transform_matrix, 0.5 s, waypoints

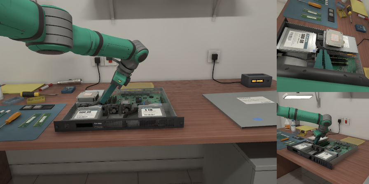R 498 -647 815, 53 29 -80, 65 -75 16, 6. Camera -231 -126 1126, 67 -68 -30, -72 -69 -3
matrix: 0.549 0.646 0.530 0.498 0.601 -0.746 0.288 -0.647 0.581 0.161 -0.798 0.815; gripper: 0.006

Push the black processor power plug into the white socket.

matrix: 0.486 0.693 0.533 0.490 0.618 -0.704 0.350 -0.640 0.618 0.159 -0.770 0.819; gripper: 0.000
